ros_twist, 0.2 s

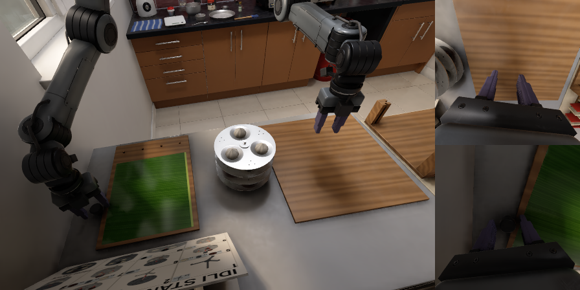R 402 -475 30, 0 1 -100, -38 92 1, 51. L 369 238 151, 0 1 -100, 24 97 0, 42. Base. Camera 755 -148 587, -67 10 -74, 20 98 -5

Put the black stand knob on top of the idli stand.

right_twist: {linear: {x: 0.001, y: 0.002, z: -0.003}, angular: {x: 0.00, y: 0.00, z: 0.00}}
right_gripper: {position: 0.018}
left_twist: {linear: {x: 0.000, y: 0.000, z: 0.000}, angular: {x: 0.00, y: 0.00, z: 0.00}}
left_gripper: {position: 0.042}
cmd_vel: {linear: {x: 0.000, y: 0.000}, angular: {z: 0.00}}
